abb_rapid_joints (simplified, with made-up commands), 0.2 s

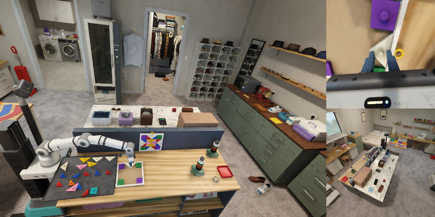R joints 11 61 40 1 78 -25, 793 -136 37, 3 1 -100, -24 97 0, 27. Torso joints 359. Base. Camera 801 -1061 1255, 20 83 -53, 98 -16 13
MoveAbsJ [10.8,60.9,39.7,0.9,77.8,-25.0], v10, fine, tool0;
g_MoveTo 26.9;
Set_torso [359.3];
Set_base [0.0,0.0,0.0];

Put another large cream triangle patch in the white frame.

MoveAbsJ [11.0,58.0,42.3,1.9,77.9,-28.1], v100, fine, tool0;
